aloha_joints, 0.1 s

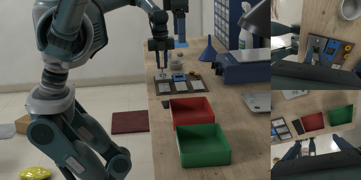R joints -28 131 44 103 126 -90 38, 411 -284 294, 0 0 -100, 0 -100 0, 110. L joints 99 46 -108 121 -90 77 -15, 376 161 66, 0 0 -100, 100 0 0, 19. Torso joints 355. Base. Camera 292 -1444 549, -2 94 -34, 100 0 -8
[1.736, 0.799, -1.886, 2.116, -1.574, 1.340, -0.270, 0.18, -0.488, 2.286, 0.766, 1.793, 2.205, -1.564, 0.656, 1.00, 0.355, 0.000, 0.000, 0.000]

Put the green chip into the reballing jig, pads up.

[1.719, 0.785, -1.891, 2.107, -1.589, 1.329, -0.263, 0.15, -0.488, 2.287, 0.765, 1.792, 2.205, -1.564, 0.655, 1.00, 0.355, 0.000, 0.000, 0.000]
